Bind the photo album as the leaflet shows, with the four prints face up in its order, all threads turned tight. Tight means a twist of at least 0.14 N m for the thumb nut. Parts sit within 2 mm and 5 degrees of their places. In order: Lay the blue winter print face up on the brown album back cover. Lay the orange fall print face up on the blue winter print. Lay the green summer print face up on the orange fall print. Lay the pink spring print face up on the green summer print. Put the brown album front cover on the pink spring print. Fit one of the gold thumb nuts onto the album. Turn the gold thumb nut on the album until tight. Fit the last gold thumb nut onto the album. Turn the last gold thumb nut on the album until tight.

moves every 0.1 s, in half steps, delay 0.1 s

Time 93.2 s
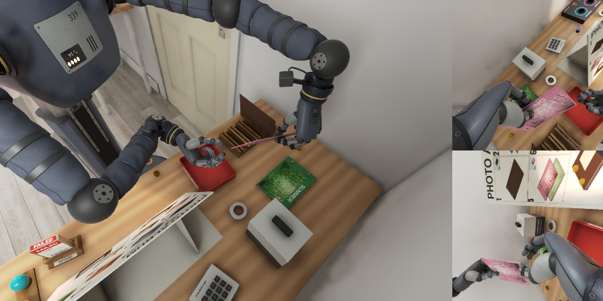C556 R503642343595469499518559421018t515531624i523564626m506563625r490541566l479539559e437621294 L543623342462587533469455584000t514459624i524448626m506447625r490457556l478458551e507575410

hold
R524496502494506497500e500510516 L500500498
R546492505490510495500e501516530
R554488503492506495500e501514526
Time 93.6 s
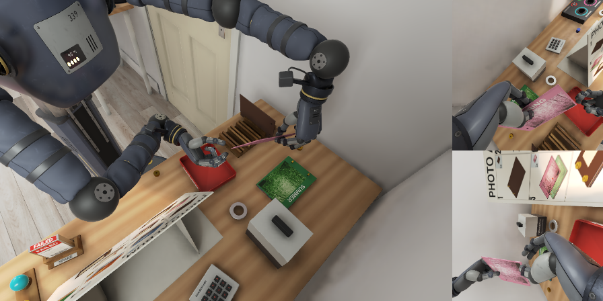C556 R506641343595468497517556419018t515531624i523564626m506563625r490541566l479539559e437621295 L543624342463587533469455584000t514459624i524448626m506447625r490457556l478458551e508575410

R548486501e499508514
R536486498500500500500e501502506 L498498500
R524488498
R512494499
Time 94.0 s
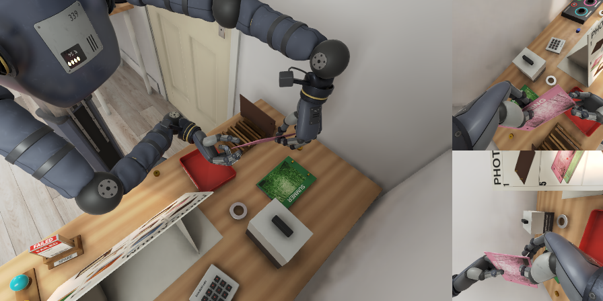C556 R516638343594466496516554418018t515531624i523564626m506563625r490541566l479539559e438623300 L543623342463587533469455584000t514459624i524448626m506447625r490457556l478458551e507575410

hold
R500500500
hold
Rt500503500i500494499m500496500
Rt500504500m500495500 L500500500
